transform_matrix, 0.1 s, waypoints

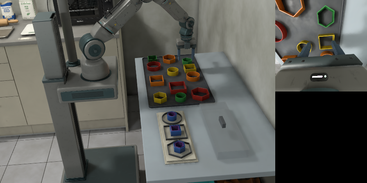R 582 229 83, -1 -1 -100, 100 0 -1, 70. Base. Camera 255 -1524 949, 1 85 -52, 100 -5 -6
matrix: 0.001 1.000 -0.007 0.582 1.000 -0.001 -0.008 0.229 -0.008 -0.007 -1.000 0.083; gripper: 0.070
base: 0.000 0.000 0.000

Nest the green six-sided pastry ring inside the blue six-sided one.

matrix: -0.007 1.000 -0.004 0.602 1.000 0.007 -0.007 0.294 -0.007 -0.004 -1.000 0.073
